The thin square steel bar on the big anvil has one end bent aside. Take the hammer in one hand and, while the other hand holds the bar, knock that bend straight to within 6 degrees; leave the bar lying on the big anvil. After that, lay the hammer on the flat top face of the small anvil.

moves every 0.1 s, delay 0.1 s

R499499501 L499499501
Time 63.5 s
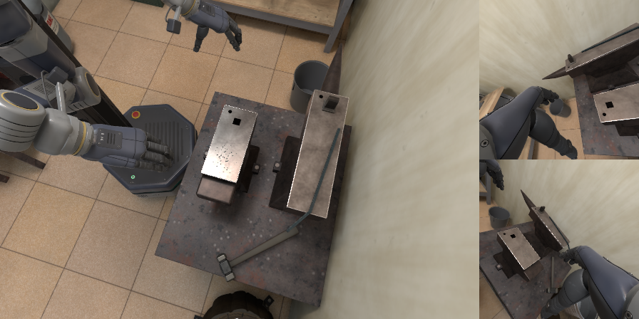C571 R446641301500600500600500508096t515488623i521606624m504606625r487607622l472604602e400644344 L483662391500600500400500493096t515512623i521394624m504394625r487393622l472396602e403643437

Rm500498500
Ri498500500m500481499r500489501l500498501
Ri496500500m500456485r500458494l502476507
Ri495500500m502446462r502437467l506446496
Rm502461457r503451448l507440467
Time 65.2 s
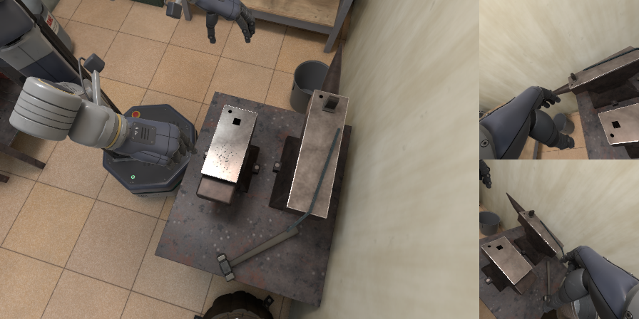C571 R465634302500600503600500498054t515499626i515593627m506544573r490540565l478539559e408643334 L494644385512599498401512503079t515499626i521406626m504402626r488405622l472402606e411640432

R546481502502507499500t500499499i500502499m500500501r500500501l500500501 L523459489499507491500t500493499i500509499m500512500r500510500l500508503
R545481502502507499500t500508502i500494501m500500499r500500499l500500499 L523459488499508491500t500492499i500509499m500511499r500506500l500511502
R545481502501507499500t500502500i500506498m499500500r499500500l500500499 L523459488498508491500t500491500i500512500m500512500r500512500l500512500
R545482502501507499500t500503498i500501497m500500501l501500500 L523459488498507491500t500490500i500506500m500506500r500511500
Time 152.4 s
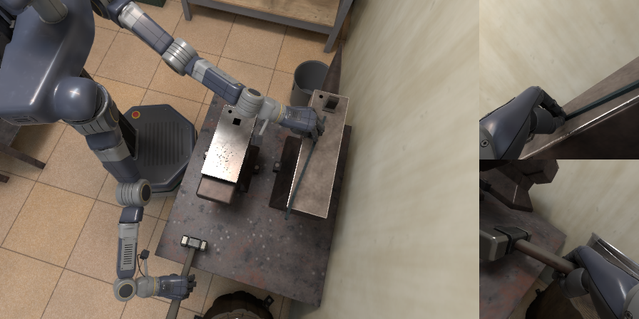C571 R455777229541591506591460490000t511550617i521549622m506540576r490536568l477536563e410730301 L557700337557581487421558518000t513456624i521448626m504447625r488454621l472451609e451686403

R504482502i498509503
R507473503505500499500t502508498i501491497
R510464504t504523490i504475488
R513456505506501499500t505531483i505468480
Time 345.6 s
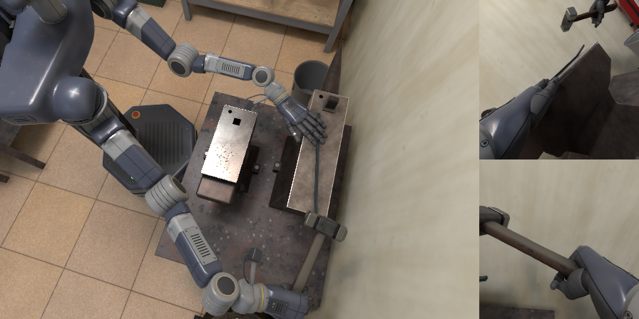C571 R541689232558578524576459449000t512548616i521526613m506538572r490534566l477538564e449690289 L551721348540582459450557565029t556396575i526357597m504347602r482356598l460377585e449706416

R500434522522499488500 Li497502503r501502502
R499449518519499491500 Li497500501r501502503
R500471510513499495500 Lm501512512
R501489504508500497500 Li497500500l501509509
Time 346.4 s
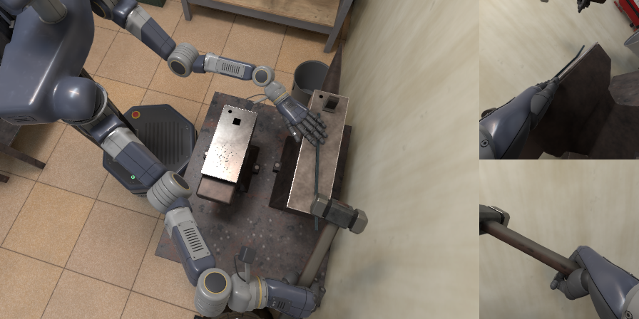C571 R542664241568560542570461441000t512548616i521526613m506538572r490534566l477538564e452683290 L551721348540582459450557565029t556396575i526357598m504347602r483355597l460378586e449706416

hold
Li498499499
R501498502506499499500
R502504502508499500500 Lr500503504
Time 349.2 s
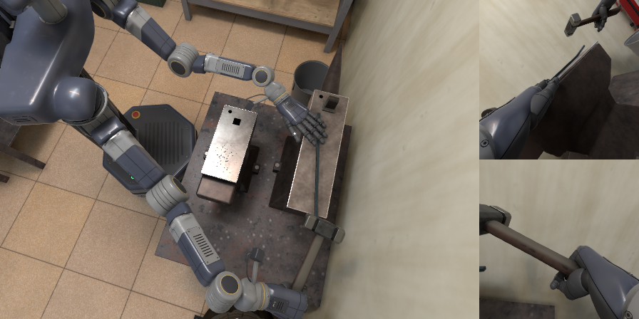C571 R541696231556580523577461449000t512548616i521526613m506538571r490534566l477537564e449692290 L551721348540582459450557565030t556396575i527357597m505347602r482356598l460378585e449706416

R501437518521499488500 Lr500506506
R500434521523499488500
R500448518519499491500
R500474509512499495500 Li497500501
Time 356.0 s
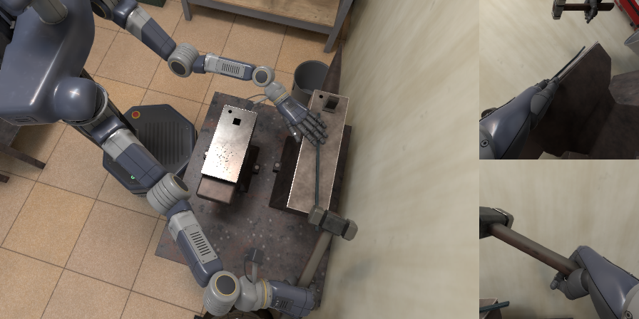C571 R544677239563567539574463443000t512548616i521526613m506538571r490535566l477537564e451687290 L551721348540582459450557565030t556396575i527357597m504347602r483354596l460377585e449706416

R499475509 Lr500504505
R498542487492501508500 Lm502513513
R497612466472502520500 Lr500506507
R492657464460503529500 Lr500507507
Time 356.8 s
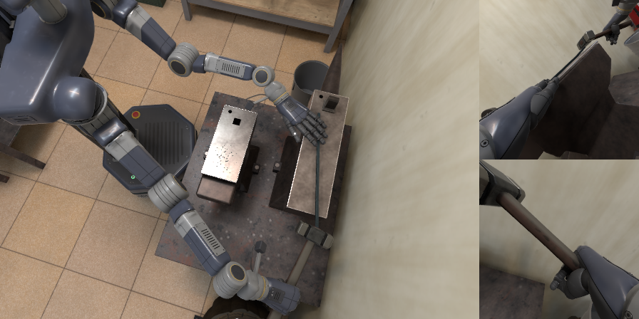C571 R539721228543590506582464455000t512549616i522525612m506539568r491535563l479537563e447702293 L551721348539582459449556565030t556396575i526357597m504346602r482357598l460377585e450706416

R507428513520498487500i502491493m500501498l501502496 Lr501502502
R502438513518499489500m501500496 Lr501501502
R501443515519499490500
R502437518521499488500i502489491
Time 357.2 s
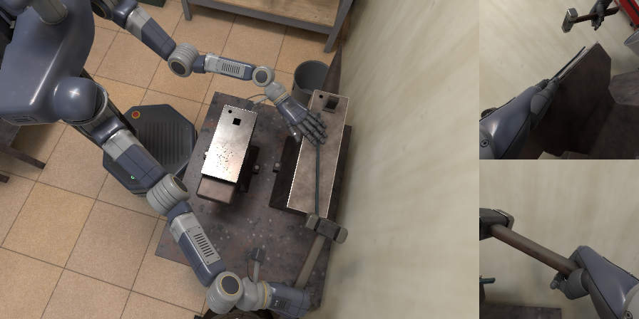C571 R543691234557576529577463448000t512549616i521527614m506538571r490535566l477537564e450690290 L551721348539582459449556565030t556396575i527356596m505346601r482356598l460377585e450706416

R501433521522499488500 Li498501501r500503504
R500448517518499491500
R499470510512499494500e499494499 Lm501514513
R499490504508500497500e497500498
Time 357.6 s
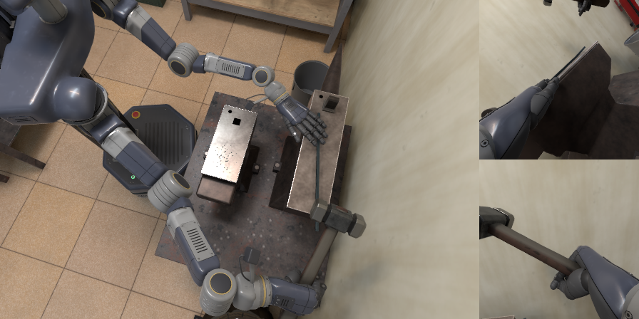C571 R544667242567559545572464441000t512549616i521526613m506538571r490535566l477537564e453683290 L551721348539582459449556565030t556396575i527357597m505346601r482355597l460377585e449706416

R500495501 Li498501502m501514513
hold
Li498501501m502514513
Li498500500r501504505
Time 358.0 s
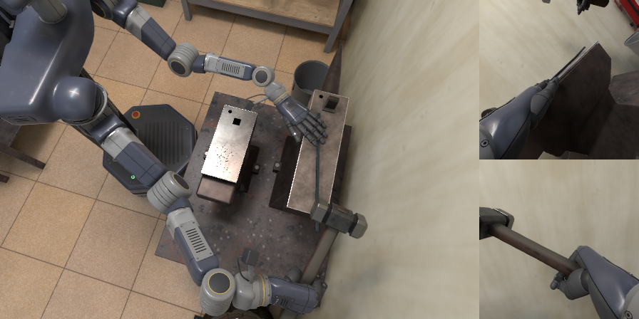C571 R544666243568557547571465440000t512549616i521526613m506538571r490535566l477537564e452684290 L551721348540582459449557565030t556396575i527356597m504347602r482355597l460377585e449706416

hold
Li498501501m502514514
L494528500i498500501
L494524500
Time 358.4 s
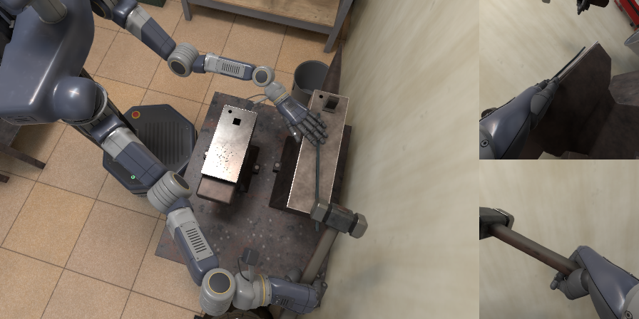C571 R544666243568557547571465440000t512549616i521526613m506538571r490535566l477537564e452684290 L551721348539582459449556565030t556396575i527357597m504347602r482354596l460377585e449706416

L494518500m501514513r501505505
L495513500i498501501
L494512497i498501501
L493513494m502511511l502506506
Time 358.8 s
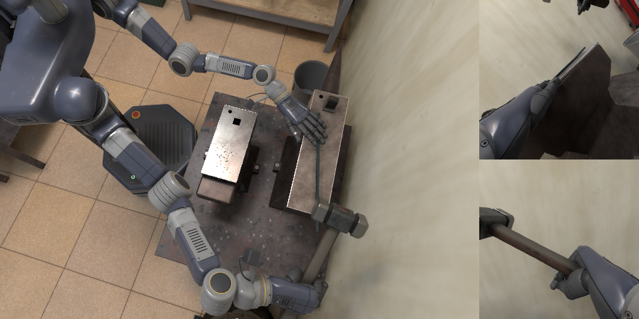C571 R544666243568557547571465440000t512549616i521526613m506538571r490535566l477537564e452684290 L551719348537584460448554566027t556396575i527358599m504349605r483358600l460380588e450705416

L492514491i498499499
R498497501 L491515488i498497496m503509509
L491515487m503510509r500500499l503504504
L491515488i499498497r500499499
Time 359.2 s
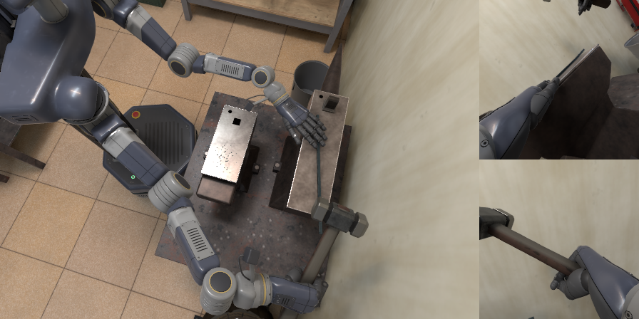C571 R544666243568557547571465440000t512549616i521526613m506538571r490535566l477537564e452684290 L550719345536584460447554565028t556396575i526358598m503349605r483359601l460381589e449705415

L491515489i500498498m504510509r500497497l503503503
L491515489m504508507
R498496501 L491515492m504507507r500498498l503502502
Li501501501m504506506l503501502
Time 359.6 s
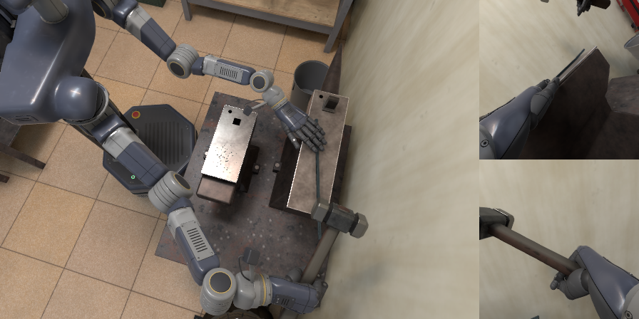C571 R544666243568557547571465440000t512549616i521526613m506538571r490535566l477537564e452684290 L548719341536584460446554564029t556396575i526355595m503350605r483356598l461381589e449704413

Lm504506506l503501501
L494514497m504506506l503501502
Li501501501l502502502
Lm504506506l502502502
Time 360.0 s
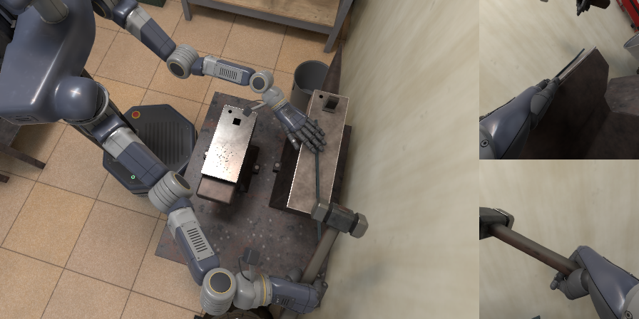C571 R544666243568557547571465440000t512549616i521526613m506538571r490535566l477537564e452684290 L548720341536584460446554564030t556396575i527356596m504348603r483355597l462377585e449704413

Li500501502l501502502
L494511498503502505500m504506506l501502502
L493508499503502507500i499501501m504506506
L494506500504503507500i499503503l500502503
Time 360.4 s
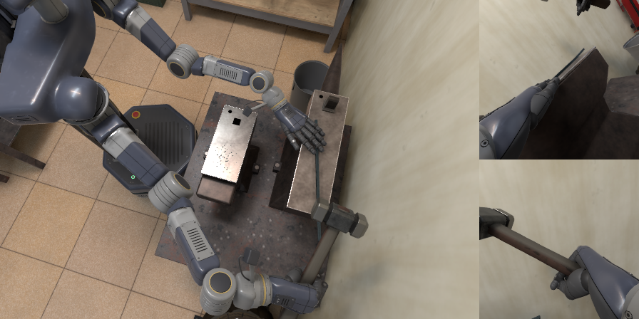C571 R544666243568557547571465440000t512549616i521526612m506538571r490535566l477537564e452684290 L548720341534585459445553564030t556396575i528356597m504347602r483355597l462377585e449704413

L495505501504503507500i499504504l500502503
L498506501503504505500i499499498
L500508501503505504500i499498496m504505506l499503503
R498496501 L502508502503505503500i499498495
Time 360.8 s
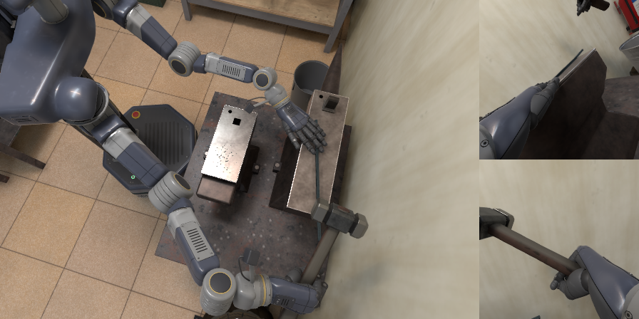C571 R544666243568557547571465440000t512549616i521525612m506538571r490535566l477537564e452684290 L548719341529587460445550567028t556396575i527359600m505348603r483355597l462378586e451701413

L503508502503505503500i499498495m503504505l499501501
L502508502502505503500i498499496m502505505
L501508502502504503500i498498496m500506506l499500500
L499507502i497499499
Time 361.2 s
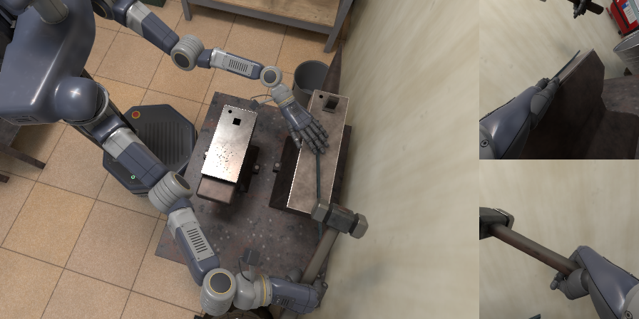C571 R544666243568557547571465440000t512549616i521525612m506538571r490535566l477537564e452684290 L550719341527587458450550571029t556396575i528357596m507346602r483355597l461378586e455694414

L497507502502501503500m499505506l499500500
Li497500501m499505505
Li497500501m499505506l499500500
Lm499505506l499500500
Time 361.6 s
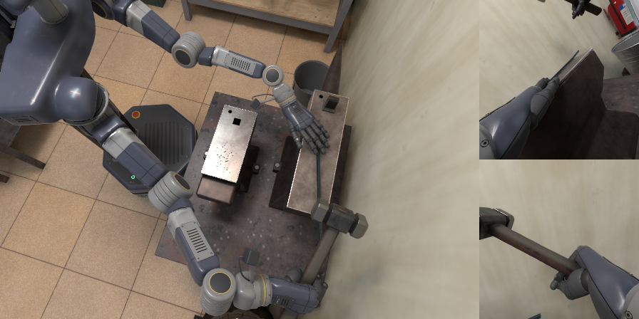C571 R544666243568557547571465440000t512549616i521525612m506538571r490535566l477537564e452684290 L551719342526587458451549572030t556396575i528357595m506347602r483355597l460377585e456691414

R497496502502500501500 L497505501i497500501m498505506l500500499
R493497506501499501500 L497500501i497498499m498506506l500500499
R488499513498499502500 L496493502i497499500m499505506l500501500
R481500522495498503500 L496483502i497501502m499505506
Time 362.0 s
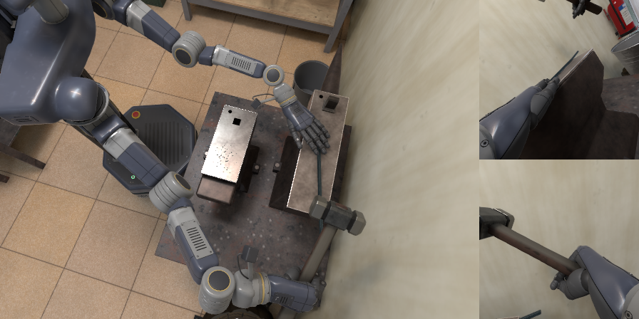C571 R543667244567559546572464441000t512549616i521525612m506538571r490535566l477537564e452685291 L551718341525587458450548572030t556396575i526355595m504347603r483355597l460377584e456690414

R474501530492497504500 L495474503i498502502m500504504l500500501
R469500536489497504500 L491465504i501501501m500499499l500500501
R466501540487497505500 L488461506i502500500m500496495
R465503541487496506500i502491493 L487459510500499501500m500496495
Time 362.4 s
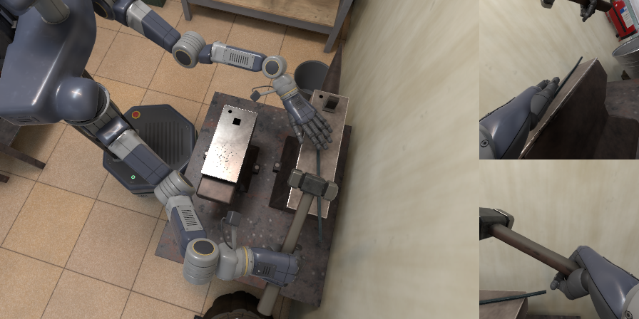C571 R532670257561571535577459451000t512549616i521525612m506538571r490535566l477537564e451698295 L549707342524588459449547572028t556396575i525357597m504350606r483355597l460377585e456690414

R466504540488496506500 L488460519501498502500i501500500
R466504539488496506500 L489466530501497503500i501500500
R467504539488497506500 L491473540502496504500l500500499
R467504540488497506500 L492480545502495505500
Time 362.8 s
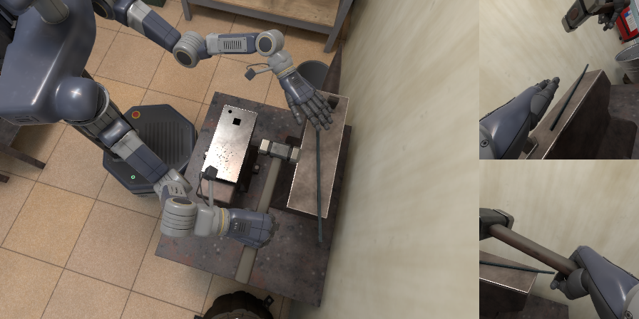C571 R517674274552583517583455466000t512549616i521526613m506538571r490535566l477537564e447710300 L544691352522590462445544571030t556396575i526357597m504347602r483355597l460378586e456692416

R466505540489496506500 L493483546502495505500
R466505539489496506500 L493485546502495506500
R467506539490497507500 L493485546502494506500l500500501
R468509539490498506500 L493484546503494505500
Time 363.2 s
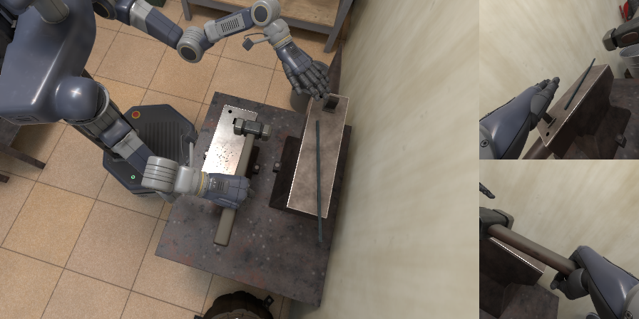C571 R503678291544590497588456482000t512549616i521526613m506538571r490535566l477537564e443717303 L542684372518592466436537567030t556396575i527357597m504347602r483355597l460378585e458694422

R471514538492498505500 L493484546503495505500
R477520533495498505500 L493484546502495505500
R484525528498499504500 L494485544502495505500l500500499
R492530521501500502500 L494487538502496505500
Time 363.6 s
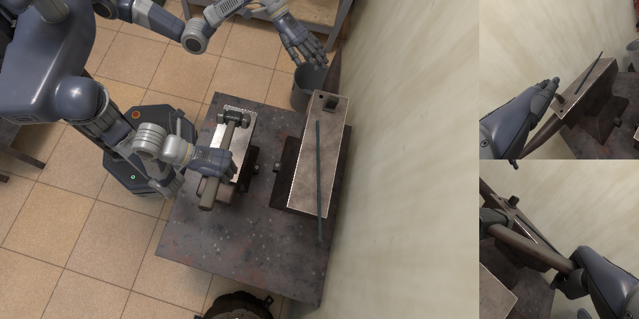C571 R492687306538590480591460494000t512549616i521526613m506538571r490535566l477537564e438724308 L539678393514595471428530562030t556396575i527357597m504347602r483355597l460378586e461692429

R498532515504500501500i503489491 L495489530502497504500
R501531512 L496492521501498502500
R501527510 L497495512501498501500
R500521507 L498497506l500500501
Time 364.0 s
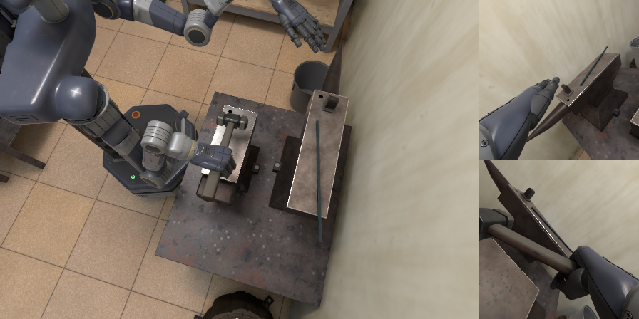C571 R492702313536590477592462495000t512549616i522526613m506538571r490535566l477537564e425736320 L538674404510596473424525560030t556396575i527357597m504347602r483355597l460378585e463689435

R499515503
R498511502
R498507501
R498501502507500500500
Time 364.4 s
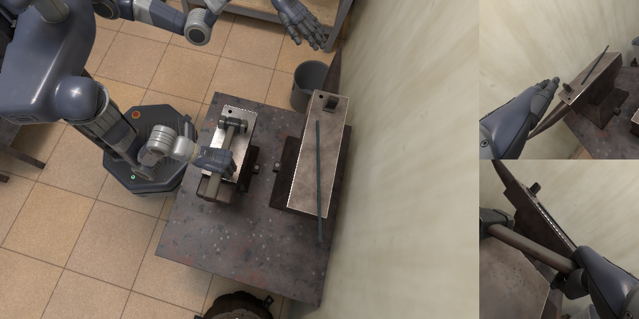C571 R492710313536590477592462495000t512549616i522526613m506538571r490535566l477537564e415741328 L538674405510596474423524559030t556396575i527357597m504347602r483355597l460377586e464688436

R499497502508500499500
hold
R498496501507500500500
R498496501507500500500 Ll500500499
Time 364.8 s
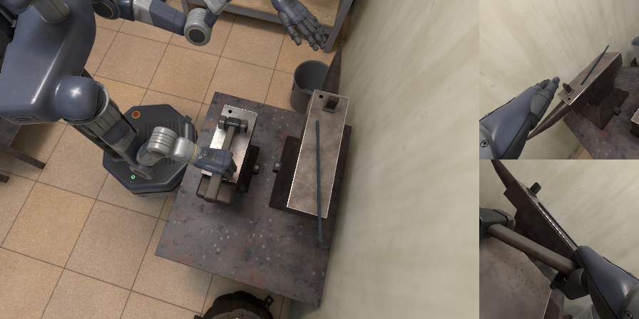C571 R492711314537591479592461494000t512549616i522526613m506538571r490535566l477537564e413742329 L538674405510596474423524559030t556396575i527357597m504347602r483355597l460378586e464688435

hold
hold
hold
R497496502 L499500501
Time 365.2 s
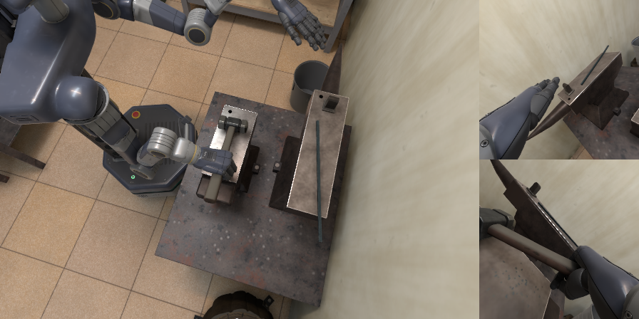C571 R492711313537591479592462494000t512549616i522526613m506538571r490535566l477537564e413742329 L538674405510596474423524559030t556396575i527357597m504347602r483355597l460378585e464688435

Ll500500501
hold
hold
R499498501
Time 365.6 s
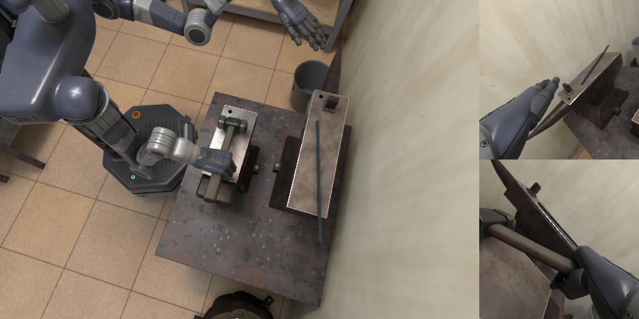C571 R492711314537591479592462494000t512549616i522526613m506538571r490535566l477537564e413742329 L538674405510596474423524559030t556396575i527357597m504347602r483355597l460377585e464688435

R499500500505500499500
R500502499504500498500 Ll500500499
R500502499503500498500
R499501499504500498500
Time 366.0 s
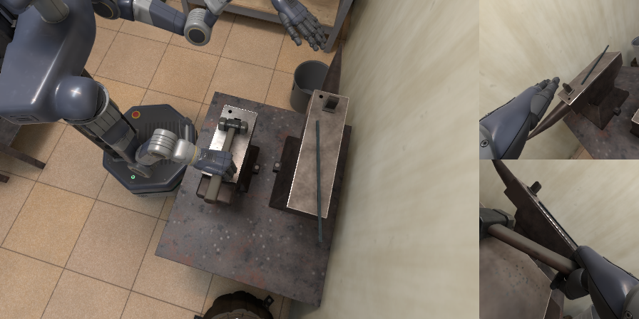C571 R492713313538590478592460495000t512549616i522526613m506538571r490535566l477537564e411742331 L538674405510596474423524559030t556396575i527357597m504347602r483355597l460378585e464689435

R499500500504500498500
R499500501
hold
Ll500500501
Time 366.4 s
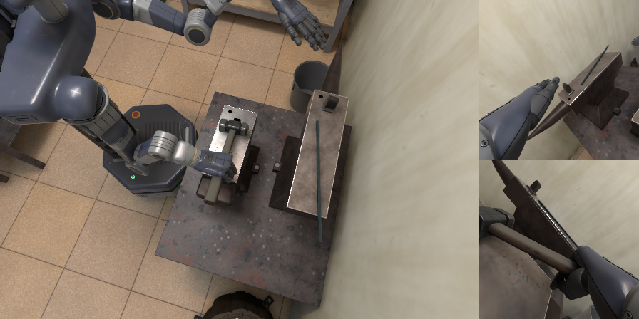C571 R493714312539589477591459495000t512549616i522526613m506538571r490535566l477537564e408743333 L538674405510596474423524559030t556396575i527357597m504347602r483355597l460378585e464688435

L498499501
hold
hold
R499501502497499500500t504508497i501493495m501500497r501501496l502501497
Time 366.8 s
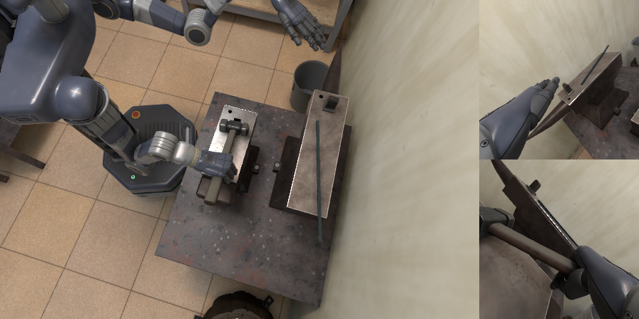C571 R493714312539589477591459495000t512549616i522526612m506538571r490534566l477537564e408743333 L538674405510596474423524559030t556396575i527357597m504347602r483355597l460377586e464689435

Rt504503500i499502502m500500501r501500497
Rt503484509i495529514m499502518r501498506l502500500 Ll500500499
Rt499462511i496556514m498524544r499511537l501503522
Rt502452508i499566509m498553549r496547555l497526542
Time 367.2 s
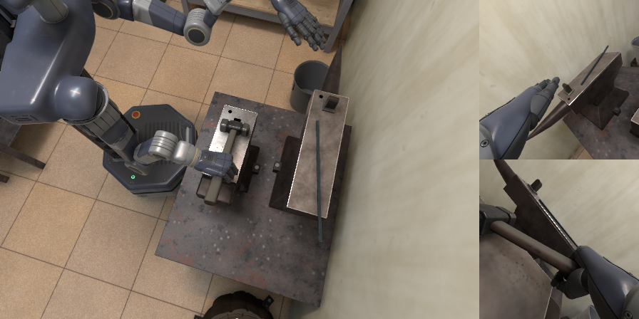C571 R493714312539589475591459496000t509545619i519536620m506538583r491533571l477536566e408743333 L538674405510596474423524559030t556396575i527357597m504347602r483355597l460378585e464689435

Rt506461502i502555499m499563532r497570543l496556537
Rt499476497i502528496r499558516l495557515
Rt502476495i503513497m500520500l497537497
Rt503478494i502506498r500510498l499516494
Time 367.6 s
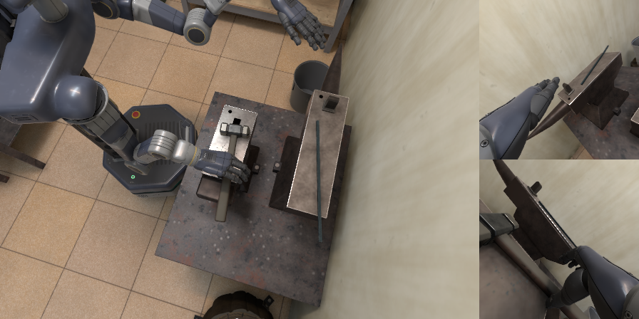C571 R493713312540588475591458497087t510500626i519602625m504602626r488601623l473593607e408743333 L537674405510596474423524559030t556396575i527357597m504347602r483355597l460378585e464689436

Rt506480494l499507496
Rt508483494
Rt509487495
hold
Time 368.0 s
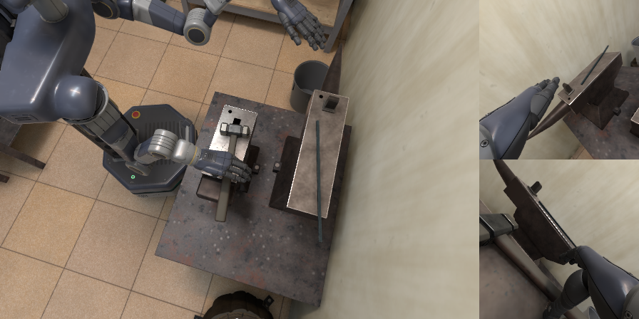C571 R493713312540588475591458497096t511484621i521603625m504606626r487607622l472601604e409743333 L538674405510596474423524559030t556396575i527357597m504347602r483355597l460378585e464689436

R499504500t508494498
R499499500t507497499
R499492500t508499500
R499481501t503504502
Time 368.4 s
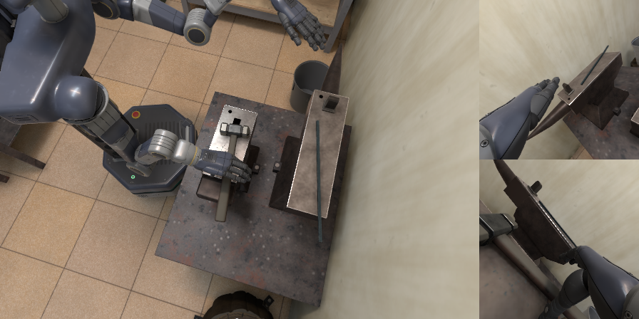C571 R493712312539589476591459497096t518478619i521603625m504606626r487607622l472601604e410743332 L538674405510596474423524559030t556396575i527357597m504347602r483355597l460378585e464689435

R499470500t497508503e530488472
R498464499t495508503e538482466
R498462496
R499462489
